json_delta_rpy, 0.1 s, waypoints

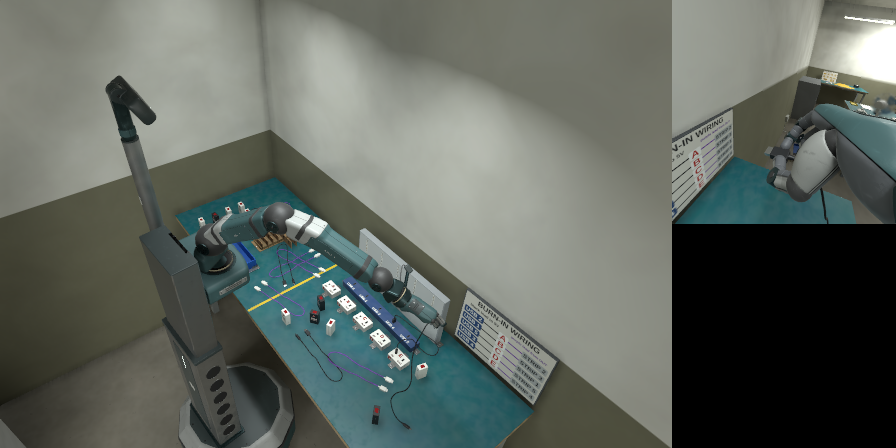R 433 -711 428, 53 -21 -82, -11 -98 18, 4, tips 19 33 107, 19 58 109, 6 45 62. Base. Camera -431 -1198 1617, 51 57 -65, 75 -66 1

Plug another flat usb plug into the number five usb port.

{"arm": {"position": {"x": 51.3, "y": 49.5, "z": -21.6}, "rotation": {"roll": -2.6, "pitch": 7.2, "yaw": 10.4}, "grip": 0.00, "thumb": {"thumb_x": 1.1, "thumb_y": 13.2, "thumb_z": -7.0}, "index": {"index_x": 1.9, "index_y": -14.4, "index_z": -9.5}, "middle": {"middle_x": 0.0, "middle_y": 0.0, "middle_z": 0.1}}}
